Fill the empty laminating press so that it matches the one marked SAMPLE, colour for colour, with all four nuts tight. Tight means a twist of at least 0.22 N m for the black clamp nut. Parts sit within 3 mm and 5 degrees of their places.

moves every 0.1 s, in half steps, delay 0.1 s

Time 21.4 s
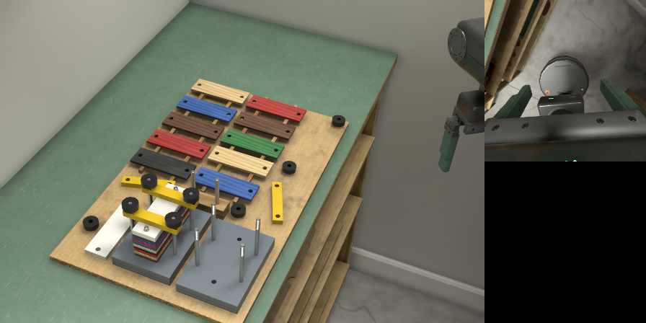C541 R596685466500600500597500524110e606606377

hold
B501499503
B504495510
B509489521
B514483532
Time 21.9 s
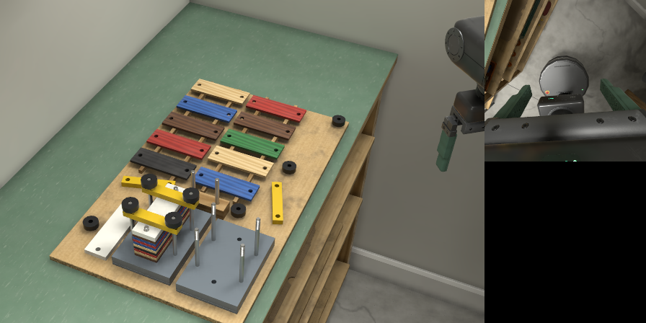C541 R595685468500600500596500527110e607606379

B519479541
B523474550
B527471559
B530467566
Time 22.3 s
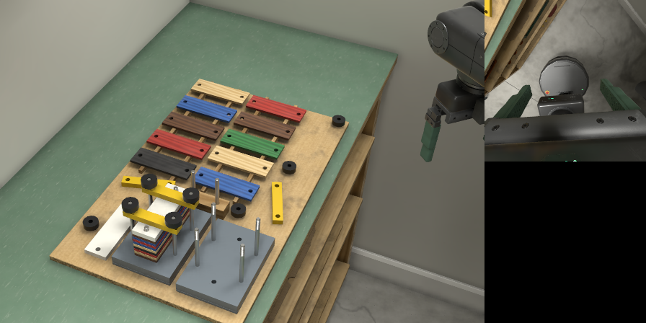C541 R587685476500600500591500541110e612606390

B533465572
B535462576
B537461579
B538460581
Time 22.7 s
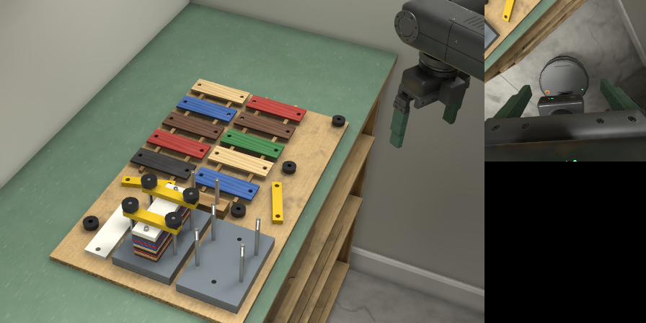C541 R576685486500600500582500557110e616606404

B539460582
B538461581
B536462578
B534464574
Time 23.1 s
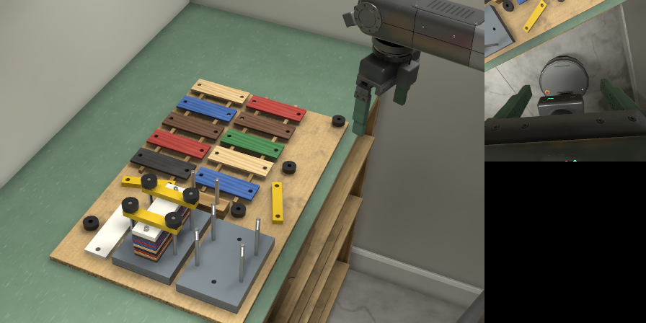C541 R556685496500600500564500577110e617606429

B532466569
B528469563
B524473555
B520477546
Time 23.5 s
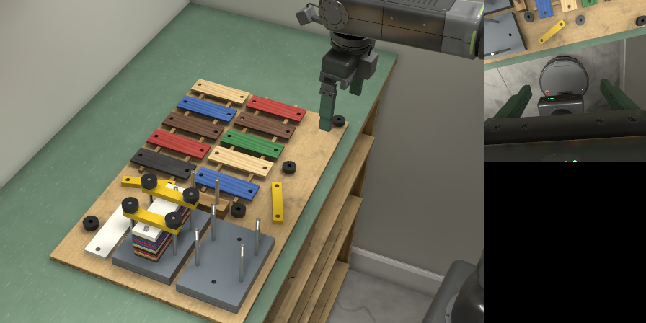C541 R542685499500600500548500588110e614606445

B517482536
B512487526
B507492515
hold
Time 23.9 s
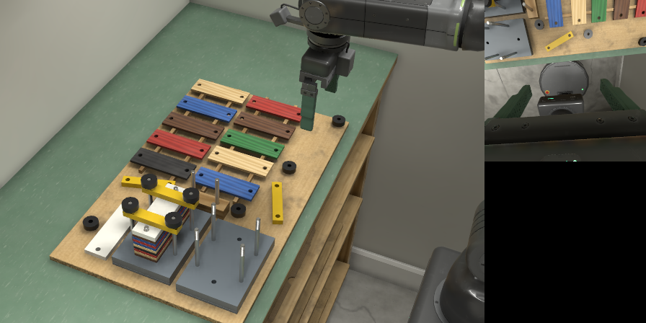C541 R535685499500600500541500591110e611606451

hold
hold
hold
hold
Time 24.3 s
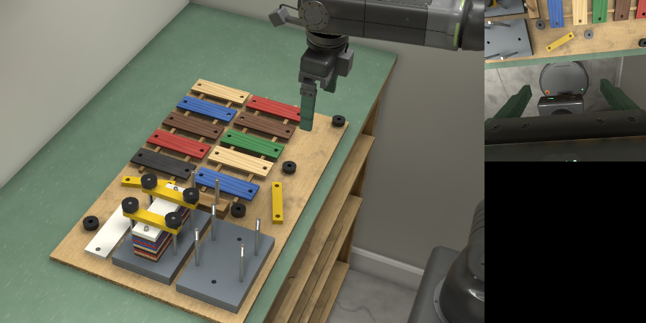C541 R535685499500600500541500591110e611606452

R483510498500500500460
R461524492500500500460
R429544488500500500460
R406558485500500500460
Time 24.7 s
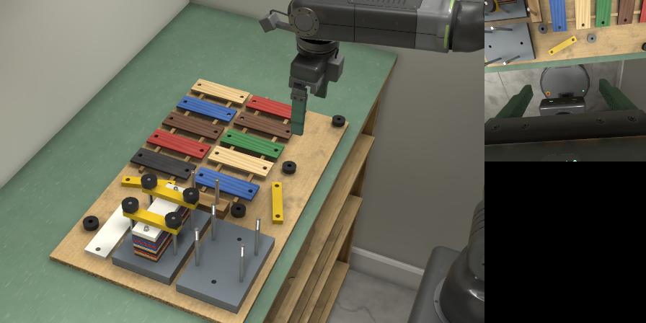C541 R529689498500600500541500591095e608606453

R391566483500500500460
R387568481500500500460
R387568481499500502479
R396564481
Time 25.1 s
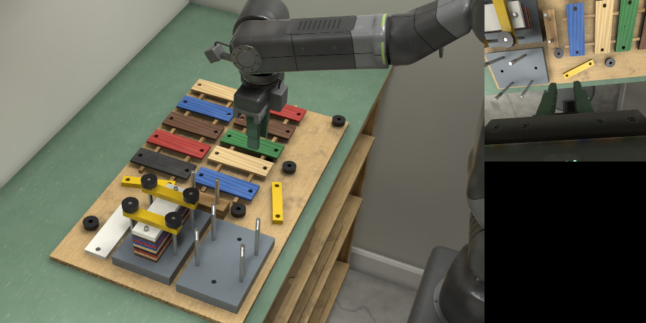C541 R506703495501600500541499591024e587609458

R421550486
R448532492
R475514495
hold
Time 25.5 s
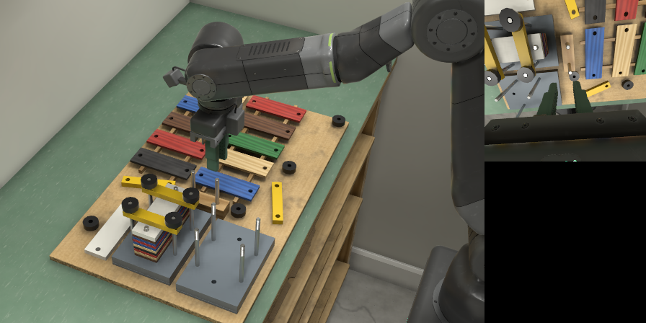C541 R491712492501600500541500591024e569615460

hold
hold
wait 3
R503496499
hold
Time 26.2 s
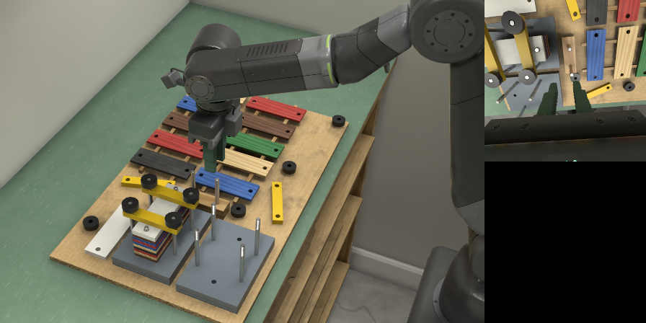C541 R491713492500600500541500591024e568615460

hold
hold
R505514507
R507532516
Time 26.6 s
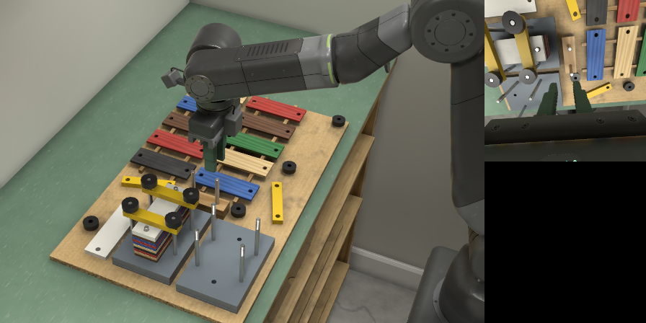C541 R491712492500600500541500591024e569615460

R506546517500498500500
R505552512
R503550506
R504542502
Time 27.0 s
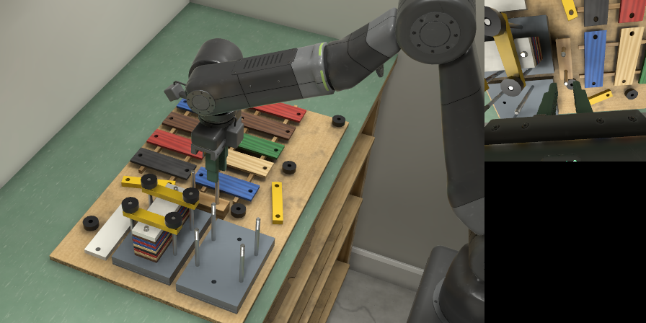C541 R492724495500600500540500592024e564617462

R503536499
R503532499
R503524499
R503516499502500501476
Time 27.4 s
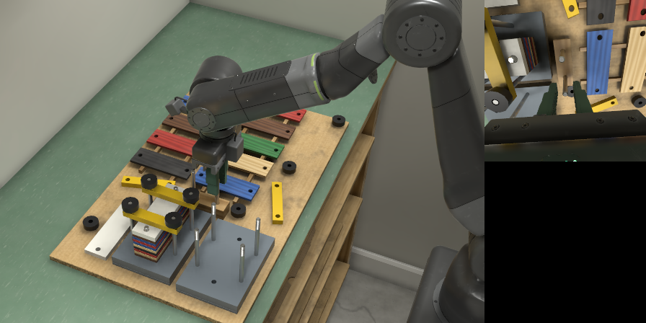C541 R492731495500600500540500592024e560619463

hold
hold
hold
hold
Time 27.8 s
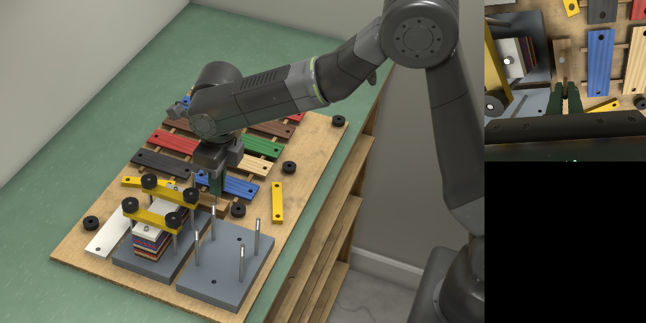C541 R492732495500600500540500592007e560619463

hold
R502496501
R502482501
R502466501
R503452499
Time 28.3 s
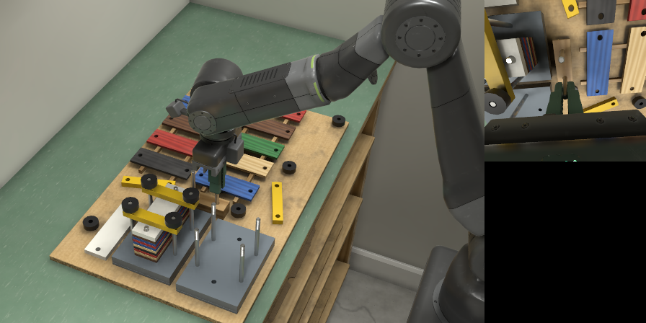C541 R492728495500600500540500592007e562618463

R506448494
R523462474
R539482451
R551496421
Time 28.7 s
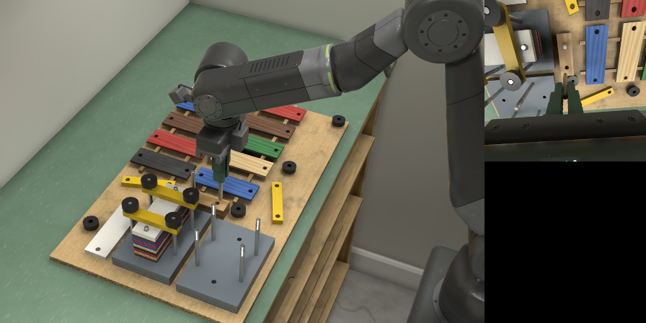C541 R496721490500600501540500592007e569614459

R547502398
R518504384498500499500
R484504379
R463504381
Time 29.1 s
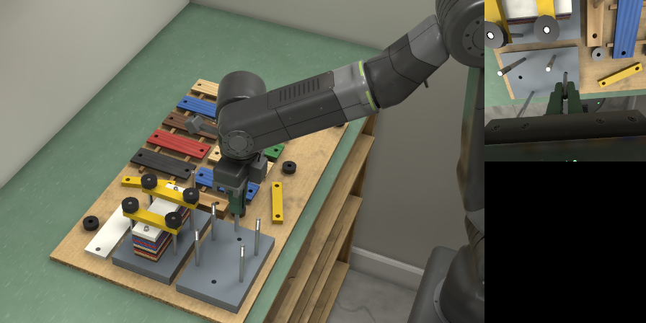C541 R500722467500600501540499592007e575612451

R456506389
R466510417
R478514449
R489508478
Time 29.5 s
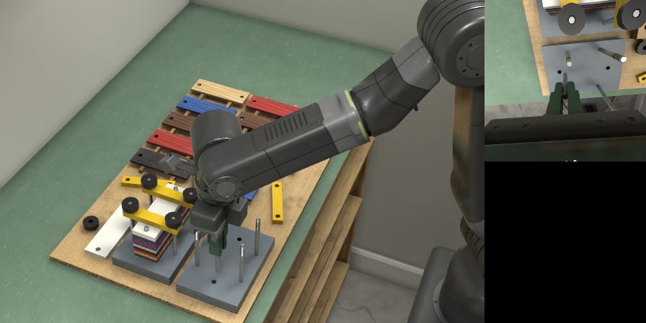C541 R492724449500600500540499592007e570614445

hold
hold
hold
hold
R502508501
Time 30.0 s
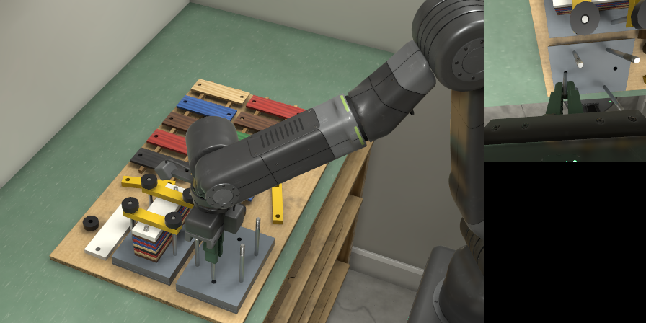C541 R492724448500600500540500592007e569615444

R504516502
R503520504
R502518501
R502518501
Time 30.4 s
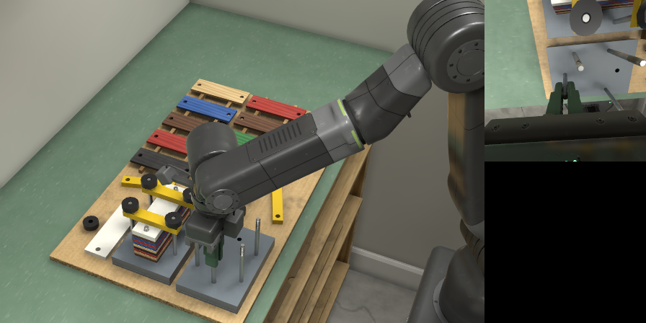C541 R492728448500600500540500592007e568615444

R502516501500500500517
R502510501
hold
hold
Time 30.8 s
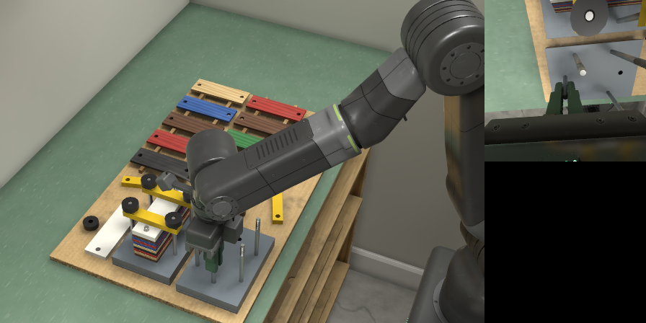C541 R492730448500600500540500592007e566616444

hold
hold
hold
hold
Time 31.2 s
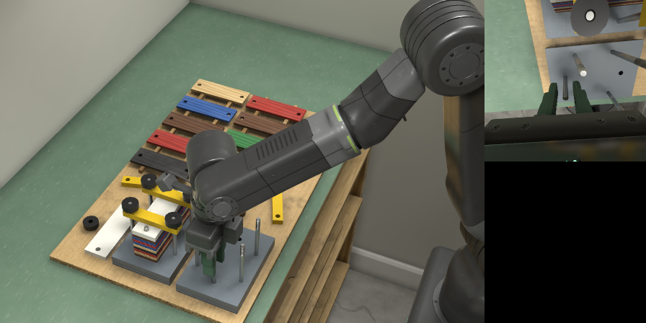C541 R492731448500600500540500592024e565616444

R502480501
R502458501
R502426505
R500406516
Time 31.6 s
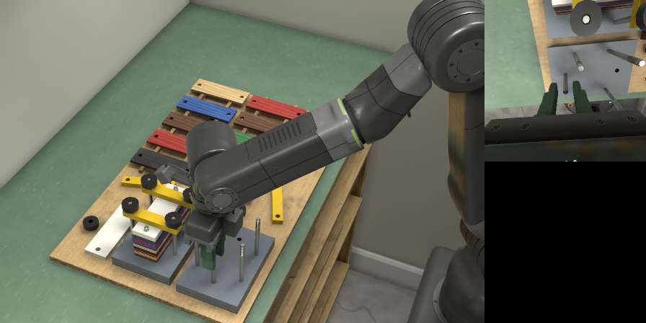C541 R492722449500600500540500592024e570614445

R491412550
R483438584
R477472608
R474498618
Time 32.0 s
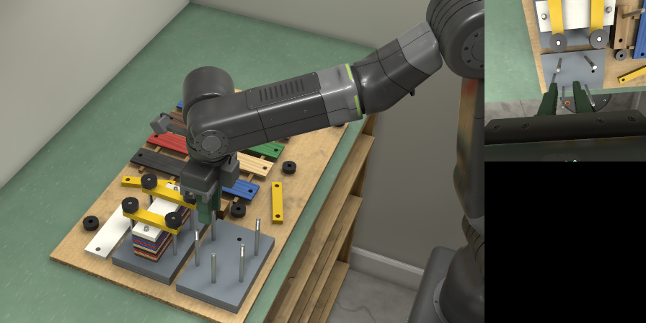C541 R489709461500600500540500592024e573613448

R475514621
R476520619502500501500
R476524614
R477526604
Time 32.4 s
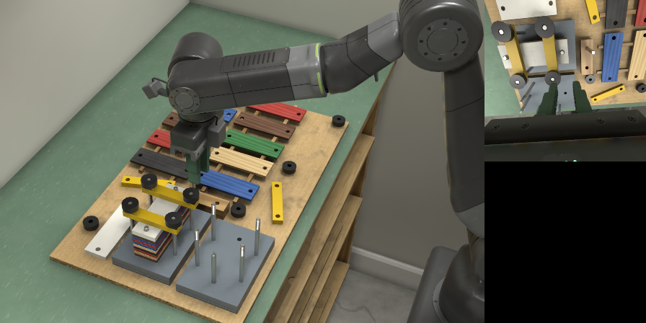C541 R483713489500600500540500592024e562618460

R486528575
R493526542
R498514517
hold
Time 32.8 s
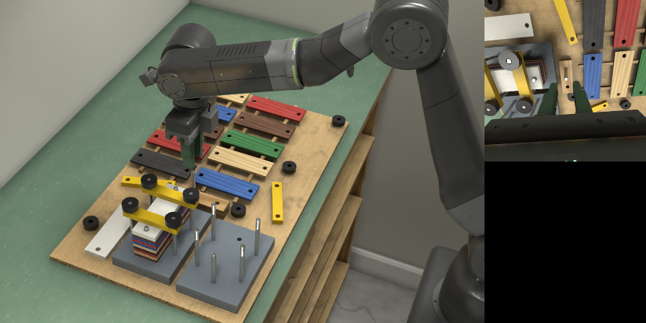C541 R480718500500600500540500592024e557621465

R503498499
hold
hold
hold
R503514499
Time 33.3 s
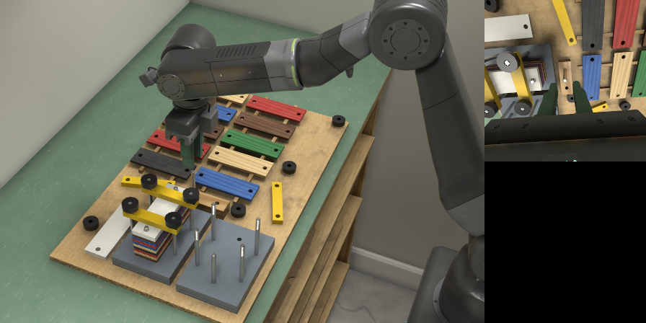C541 R480718500500600500540500592024e557621465

R503530499
R501540498
R501540498
R503540499
